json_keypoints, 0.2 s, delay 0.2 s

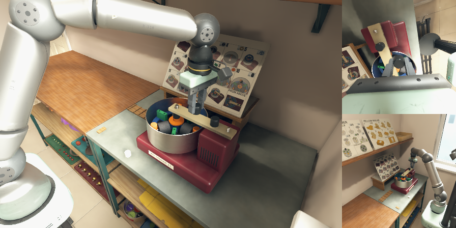R 502 -298 1142, -1 0 -100, -98 18 1, 29. Base. Camera 64 -556 1494, 62 50 -60, 63 -78 0
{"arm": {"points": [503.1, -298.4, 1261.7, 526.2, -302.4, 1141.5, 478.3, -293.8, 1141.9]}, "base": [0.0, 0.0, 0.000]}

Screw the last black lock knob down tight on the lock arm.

{"arm": {"points": [544.3, -369.9, 1232.5, 554.5, -368.1, 1112.5, 534.8, -372.1, 1112.5]}, "base": [0.0, -0.2, 0.000]}
